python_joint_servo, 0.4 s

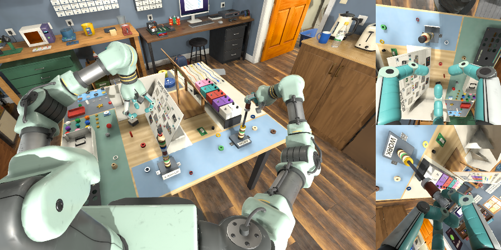R joints 65 45 -26 64 100 -96 0, 693 -420 313, 60 35 -72, 62 36 69, 25, tips 0 28 102, 15 7 149, -15 7 149. L joints 104 19 -81 79 150 -134 82, 541 86 394, 0 0 -100, -87 49 0, 42, tips 0 29 132, 25 -15 133, -25 -15 132. Torso joints 417. Base. Camera -18 -141 857, 71 4 -70, 1 -100 -5
right.servo_j([1.128, 0.784, -0.446, 1.108, 1.754, -1.679, -0.001])
right.gripper.move(0.025)
right.move_thumb(0.000, 0.028, 0.102)
right.move_index(0.015, 0.007, 0.149)
right.move_middle(-0.015, 0.007, 0.149)
left.servo_j([1.814, 0.338, -1.411, 1.372, 2.616, -2.331, 1.433])
left.gripper.move(0.042)
left.move_thumb(0.000, 0.029, 0.132)
left.move_index(0.025, -0.015, 0.133)
left.move_middle(-0.025, -0.015, 0.132)
torso.move(0.417)
base.move(0.000, 0.000, 0.000)

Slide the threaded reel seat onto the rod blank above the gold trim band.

right.servo_j([0.990, 0.758, -0.383, 1.107, 1.680, -1.571, -0.104])
right.gripper.move(0.010)
right.move_thumb(0.000, 0.028, 0.103)
right.move_index(0.008, 0.006, 0.147)
right.move_middle(-0.009, 0.006, 0.147)
left.move_middle(-0.025, -0.014, 0.133)
